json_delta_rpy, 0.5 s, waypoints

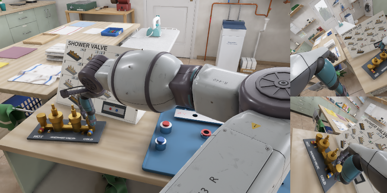R 750 2 72, 1 0 -100, 76 65 0, 30, tips 21 33 153, 34 83 154, 9 83 154. L 674 348 314, 0 0 -100, -100 0 0, 119, tips 21 14 152, 30 -130 154, 6 -130 154. Camera 165 -341 547, 84 19 -51, 22 -98 -1

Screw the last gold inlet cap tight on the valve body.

{"right": {"position": {"x": 0.1, "y": -0.4, "z": -0.3}, "rotation": {"roll": 0.0, "pitch": 0.0, "yaw": -2.8}, "grip": 0.08, "thumb": {"thumb_x": -0.7, "thumb_y": -0.4, "thumb_z": 0.0}, "index": {"index_x": 0.0, "index_y": -6.3, "index_z": 0.0}, "middle": {"middle_x": 0.0, "middle_y": -5.3, "middle_z": 0.0}}, "left": {"position": {"x": -0.2, "y": 0.2, "z": 0.1}}}
